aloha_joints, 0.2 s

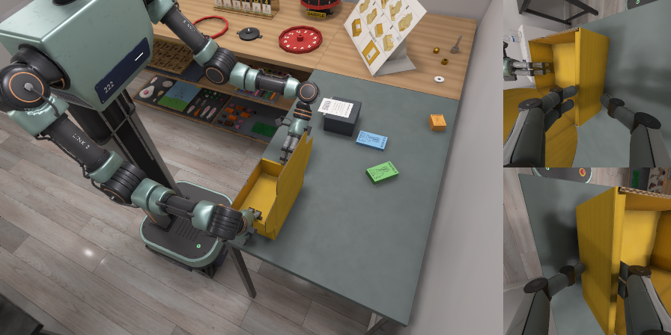R joints 22 2 74 26 -95 -86, 544 -156 864, 2 40 -91, 4 91 40, 11, tips 0 -12 142, 12 16 145, -12 16 145. L joints 30 4 56 51 -91 -96, 566 100 894, -3 -74 -67, 3 67 -74, 35, tips 0 28 145, 12 -23 146, -12 -27 147. Torso joints 811. Base. Camera 810 -501 1764, -33 49 -81, 90 41 -11
[0.530, 0.070, 0.985, 0.895, -1.593, -1.675, 0.28, 0.000, 0.028, 0.145, 0.012, -0.023, 0.146, -0.012, -0.027, 0.147, 0.392, 0.029, 1.288, 0.445, -1.656, -1.495, 0.08, 0.000, -0.012, 0.142, 0.012, 0.016, 0.145, -0.012, 0.016, 0.145, 0.811, 0.000, 0.000, 0.000]

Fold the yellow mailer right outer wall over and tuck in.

[0.523, 0.071, 1.037, 0.897, -1.621, -1.640, 0.30, 0.000, 0.028, 0.145, 0.012, -0.027, 0.147, -0.012, -0.026, 0.147, 0.383, 0.114, 1.279, 0.703, -1.638, -1.513, 0.33, 0.000, -0.031, 0.145, 0.012, 0.031, 0.146, -0.012, 0.031, 0.146, 0.811, 0.000, 0.000, 0.000]
